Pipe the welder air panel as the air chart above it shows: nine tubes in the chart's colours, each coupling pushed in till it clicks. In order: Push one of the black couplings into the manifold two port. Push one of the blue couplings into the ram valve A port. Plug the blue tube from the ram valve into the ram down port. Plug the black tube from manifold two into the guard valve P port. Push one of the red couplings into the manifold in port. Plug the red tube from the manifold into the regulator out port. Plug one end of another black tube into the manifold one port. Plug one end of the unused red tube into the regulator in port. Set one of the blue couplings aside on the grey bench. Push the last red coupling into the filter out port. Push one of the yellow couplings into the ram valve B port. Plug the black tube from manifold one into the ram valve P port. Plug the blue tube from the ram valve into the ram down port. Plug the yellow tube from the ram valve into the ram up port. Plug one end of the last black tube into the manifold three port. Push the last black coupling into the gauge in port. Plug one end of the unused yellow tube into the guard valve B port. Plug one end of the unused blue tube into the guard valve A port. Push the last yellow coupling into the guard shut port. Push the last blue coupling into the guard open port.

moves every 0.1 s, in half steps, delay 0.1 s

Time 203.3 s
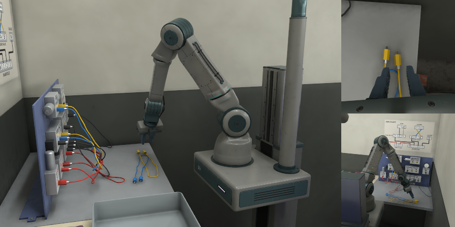C513 R471618613481587546592499539028e506493546

hold
hold
R493522511498500501495
R486542523
R486554530
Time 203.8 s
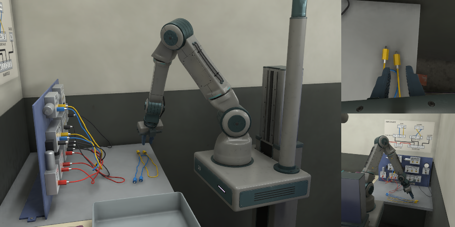C513 R471620613481587546592500539023e505493549

R487552525
R491542515e486526561
R494530509
R499516503
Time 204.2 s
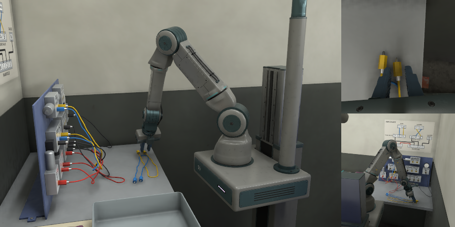C513 R468631619481587545592500539023e501500564

hold
R500500500
hold
R500500500498500501477
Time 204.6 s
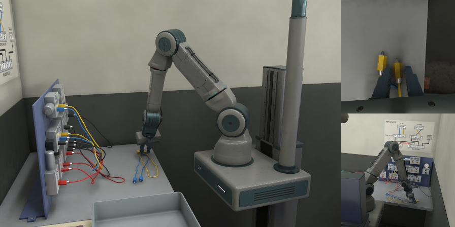C513 R468633619481587545592500539023e501501567

hold
hold
hold
hold
